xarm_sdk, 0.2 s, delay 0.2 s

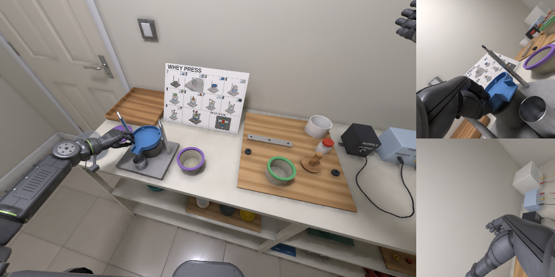R 518 -311 1444, 96 29 0, 28 -90 -33, 81, tips 13 -10 103, 18 89 104, 3 90 105, -11 90 102, -24 88 86. L 541 346 977, 46 -31 -83, -61 57 -55, 1, tips 12 -36 104, 20 -46 105, 5 -52 105, -9 -36 47, -18 -35 43. Base. Camera 131 5 1495, 66 3 -75, 5 -100 0
right.set_servo_cartesian([518.2, -310.6, 1444.1, -89.3, -70.9, -73.7])
right.set_gripper_position(850)
right.move_thumb(12.5, -10.4, 103.3)
right.move_index(17.8, 89.0, 104.3)
right.move_middle(3.3, 89.6, 105.3)
right.move_ring(-10.6, 89.9, 102.2)
right.move_little(-23.6, 87.9, 85.8)
left.set_servo_cartesian([541.5, 346.5, 976.8, -146.7, 4.5, -130.3])
left.set_gripper_position(9)
left.move_thumb(12.3, -35.9, 104.2)
left.move_index(19.9, -46.4, 105.0)
left.move_middle(5.3, -52.3, 104.8)
left.move_ring(-8.7, -36.1, 47.2)
left.move_little(-18.3, -35.3, 43.1)
base.move(0.0, 0.0, 0.0)

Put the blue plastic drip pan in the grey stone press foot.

right.set_servo_cartesian([518.2, -310.6, 1444.1, -89.1, -70.9, -73.8])
left.set_servo_cartesian([543.1, 345.6, 960.7, -146.6, 4.7, -129.5])
left.set_gripper_position(0)
left.move_thumb(15.1, -46.1, 100.9)
left.move_index(18.2, -38.7, 101.9)
left.move_middle(5.0, -47.4, 102.6)
left.move_ring(-9.0, -35.5, 46.9)
left.move_little(-18.0, -35.3, 43.0)
